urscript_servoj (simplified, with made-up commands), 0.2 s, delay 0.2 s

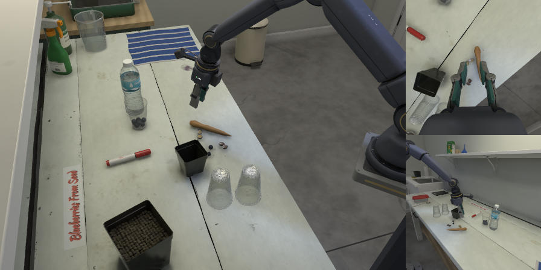R joints 12 48 9 83 -10 35 3, 662 -58 130, 24 -2 -97, -4 -100 1, 27. Camera 231 700 771, 35 -65 -67, -88 -48 0
servoj([0.2125, 0.8414, 0.1603, 1.4529, -0.1831, 0.6173, 0.0549])
rq_move(182)

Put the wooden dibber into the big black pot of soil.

servoj([0.2148, 1.1442, 0.1856, 1.0332, -0.1999, 0.9425, -0.0949])
rq_move(133)
